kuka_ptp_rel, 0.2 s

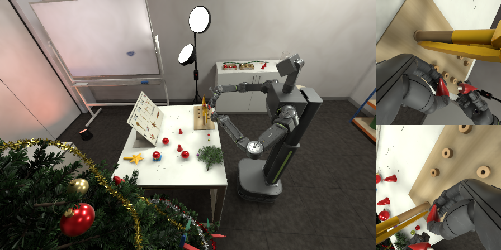R joints 55 44 -50 93 97 -54 109, 588 -85 1103, 6 100 -1, 47 -3 -88, 13, tips 12 26 104, 20 51 106, 5 53 105, -9 36 47, -18 35 43. L joints 62 45 -67 107 82 -36 134, 548 7 1107, 11 -99 6, -50 0 86, 13, tips 13 -27 104, 20 -52 105, 5 -54 105, -9 -35 47, -18 -35 43. Torso joints 787. Base. Camera 533 1069 1916, 17 -73 -66, -98 -17 -7

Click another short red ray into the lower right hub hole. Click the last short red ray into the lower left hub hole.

R: PTP_REL {A1 -1.29, A2 -1.41, A3 1.20, A4 -1.17, A5 3.80, A6 0.68, A7 3.33}
R: GRIP(0.3)
L: PTP_REL {A1 -2.13, A2 1.77, A3 1.21, A4 -0.25, A5 6.44, A6 3.54, A7 -0.01}
L: GRIP(0.4)
